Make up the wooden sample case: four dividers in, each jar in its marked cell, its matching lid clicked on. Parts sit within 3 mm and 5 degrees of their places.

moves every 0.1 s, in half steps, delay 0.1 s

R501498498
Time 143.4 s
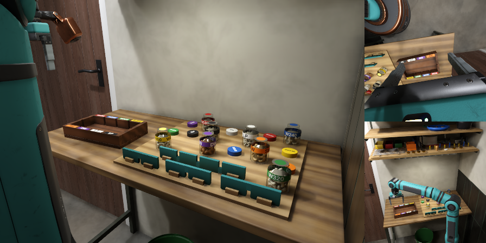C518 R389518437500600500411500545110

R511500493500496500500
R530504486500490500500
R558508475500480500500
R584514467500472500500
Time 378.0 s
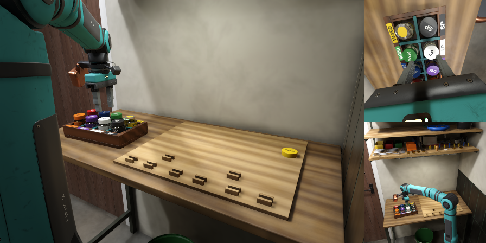C518 R432556457500600500463500407055

R622498459
R622498459
R622498459
R622496459
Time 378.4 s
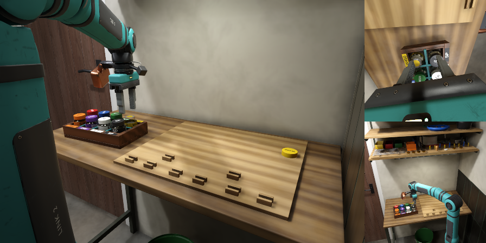C518 R454557450500600500463500407055

R622498459
R622498459
R621498457
R622498459
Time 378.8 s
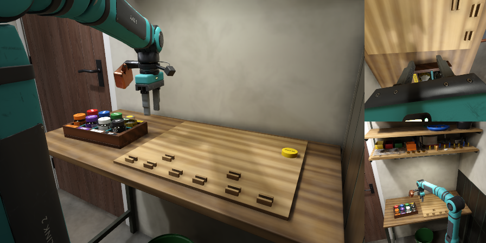C518 R477556443500600500463500407055

R622498459
R622498459
R622498459
R622500459
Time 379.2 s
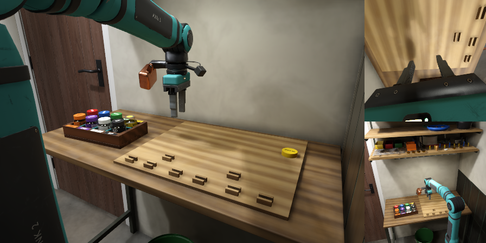C518 R499556435500600500463500407055

R622500459
R622498459
R620496460
R620498460
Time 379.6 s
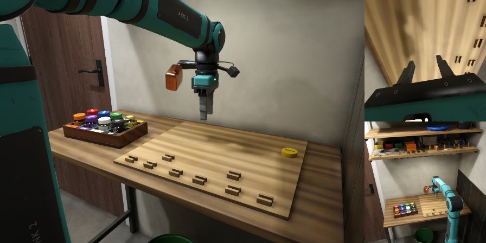C518 R522556428500600500463500407055

R622500461
R622498461
R622500459
R622504459
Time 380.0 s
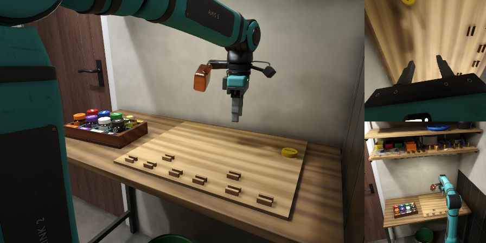C518 R544556421500600500463500407055

R620510460
R616524463
R609538465
R584554473
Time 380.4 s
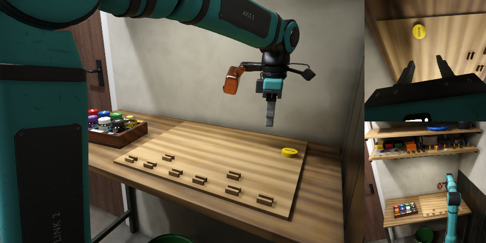C518 R566559414500600500463500407055

R557562482
R529554491
R509538496
R500516498
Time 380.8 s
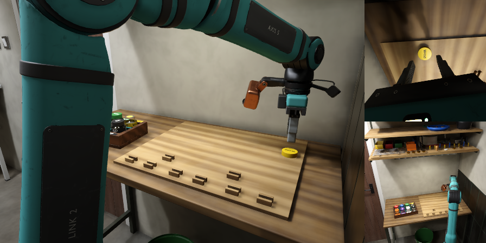C518 R579569410500600500463500407055

R498506499
hold
hold
hold
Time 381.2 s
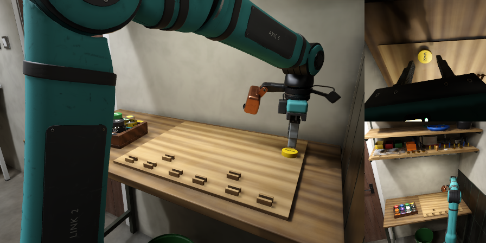C518 R579572409500600500463500407055

hold
hold
R496496501
hold
hold
R496498499
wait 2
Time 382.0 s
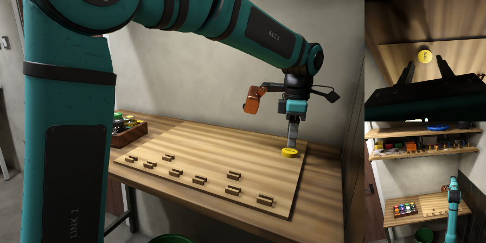C518 R579572410500600500463500407055

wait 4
R500508500500498500500
R500522500
R500536500
R498540499
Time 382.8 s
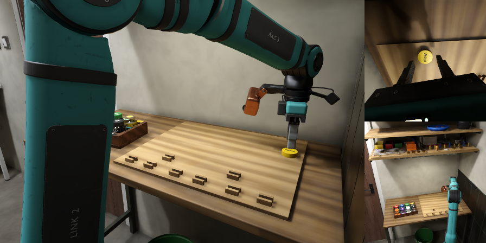C518 R579574410500600500464500407055

R498532499
R498522499
hold
R498502499
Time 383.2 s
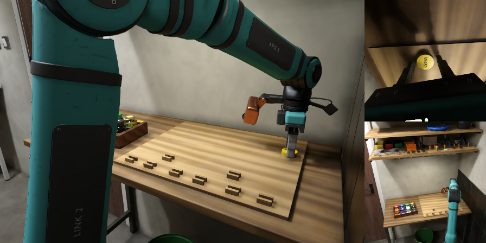C518 R579580410500600500464500407055

hold
R498498499502500500460
R498498500502500500460
R498496500500500500460
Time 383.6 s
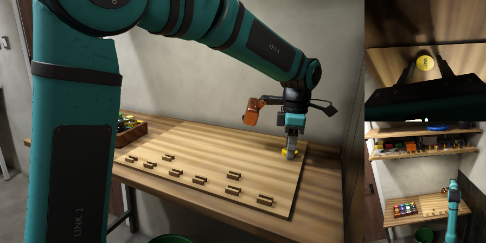C518 R579581410500600500464500407054

R498496500500500500490
R498498499500500500490
R498498499500500500490
hold
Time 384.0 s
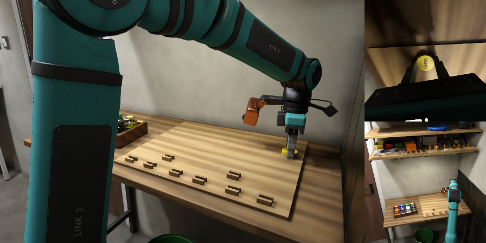C518 R579581410500600500464500407041

hold
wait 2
R498476499
R496454499
R488420503
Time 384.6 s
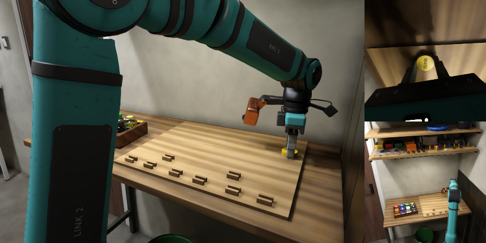C518 R579580410500600500464500407041

R477398508
R457390517
R436398524
R413418532
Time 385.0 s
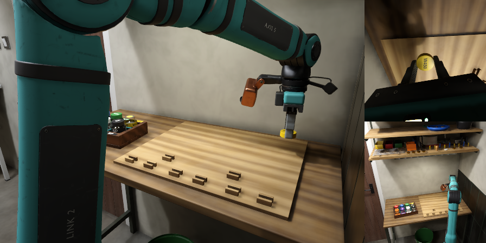C518 R576564411500600500464500407041

R398436538
R387456543
R384472546
R380486547
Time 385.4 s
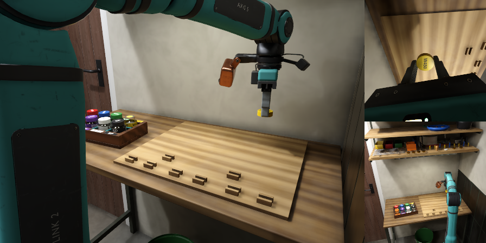C518 R558551418501600500464500407041

R379492545
R377498545
R380498547
R380500547
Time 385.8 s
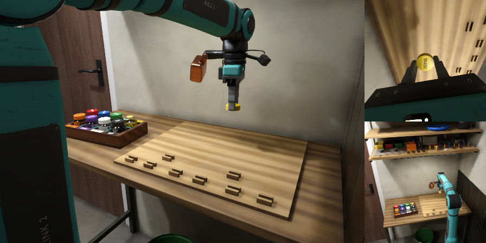C518 R536549427501600500464500407041

R380500547
R378498547
R378498547
R380500547
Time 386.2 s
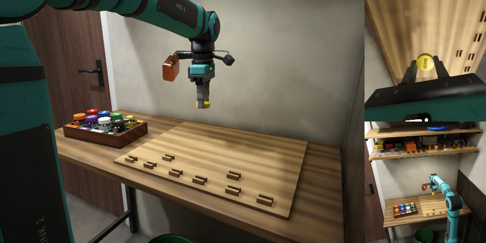C518 R514549436501600500464500407041

R379500545
R379500545
R380500547
R380500547
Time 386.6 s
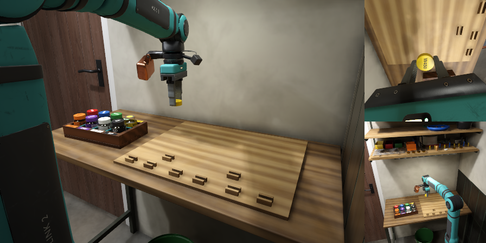C518 R492549444501600500464500407041

R380500547
R380500547
R384500546
R395504541
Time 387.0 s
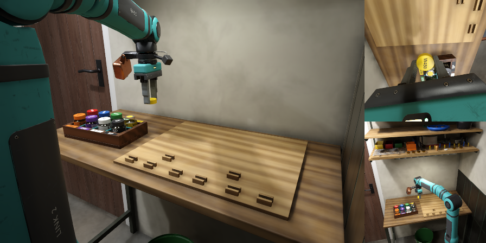C518 R470549453501600500464500407041

R412508534
R438510524
R462512514
R484510504
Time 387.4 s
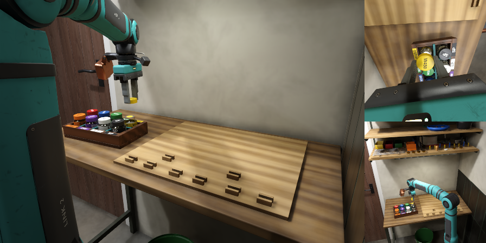C518 R453550460501600500464500407041

hold
R500498498
hold
hold
hold
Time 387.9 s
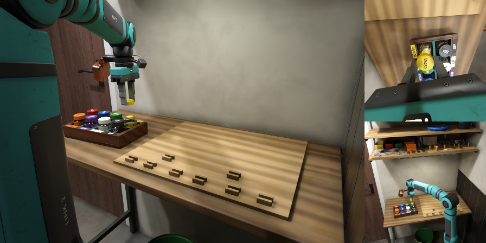C518 R450552461500600500464500407041

hold
R503498497
hold
R503498497
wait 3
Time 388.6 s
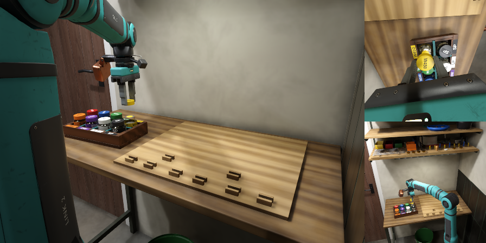C518 R451552461500600500464500407041

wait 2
R501512496
R501526496
R499542496
R500550498
R500542498
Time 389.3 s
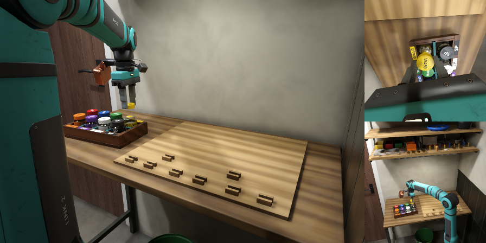C518 R451556460500600500464500407041

R501530498
R501520498
R501520498
R501520498
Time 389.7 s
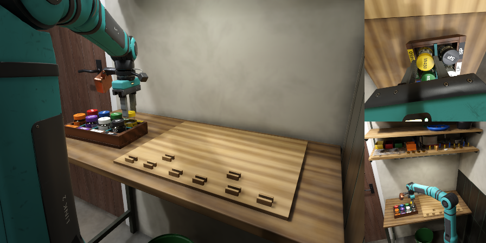C518 R451563461500600500464500407041

R501520498
R500516498
R500514498
R501514498
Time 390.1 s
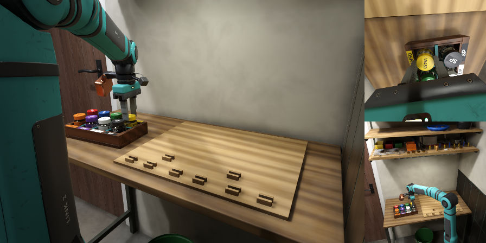C518 R451566461500600500464500407041

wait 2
R501502498
R501492498
R501486498
R499482496
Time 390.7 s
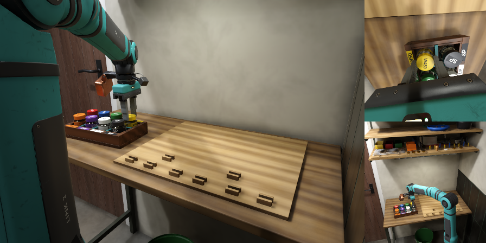C518 R451566461500600500464500407041

R499486496
hold
hold
hold
hold
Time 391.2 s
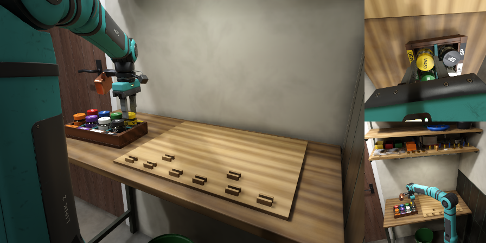C518 R451565460500600500464500407041

hold
R501502498
R500508498
R500510498
R500508498500500500514
hold
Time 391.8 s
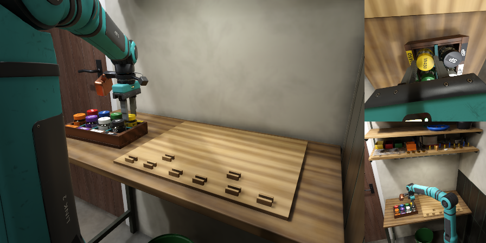C518 R451566460500600500464500407041

hold
hold
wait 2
R501482498
R501464498
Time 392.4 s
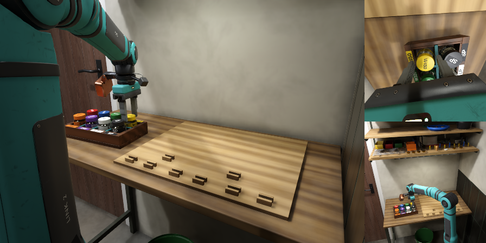C518 R451567460500600500464500407055

R501436496
R498416492
R492402484
R487400472
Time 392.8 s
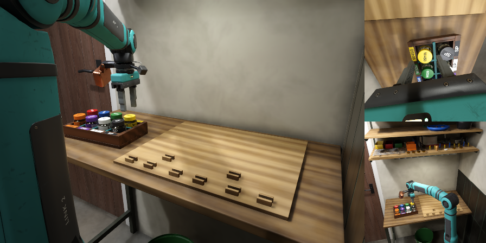C518 R450555460500600500464500407055

R480406460
R475414451
R475430449
R476444454
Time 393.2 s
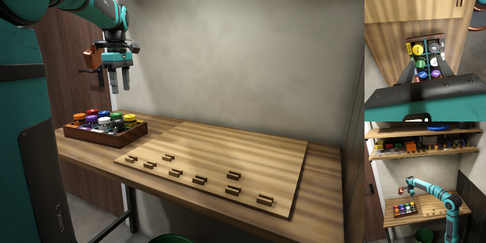C518 R446538453500600500464500407055

R484462467
R490476478
R495488489
hold
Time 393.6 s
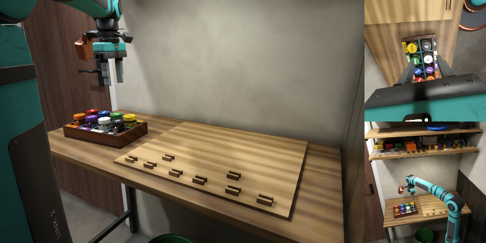C518 R443532447500600500464500407055

hold
hold
hold
hold
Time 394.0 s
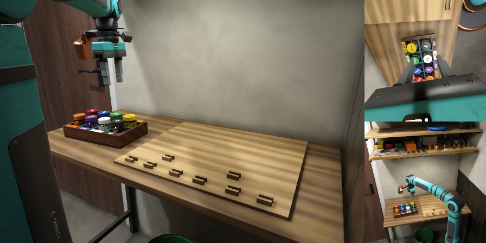C518 R443532447500600500464500407055

hold
hold
hold
hold
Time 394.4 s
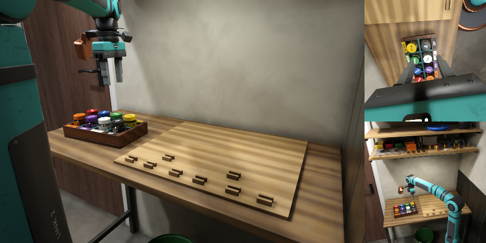C518 R443531447500600500464500407055

done
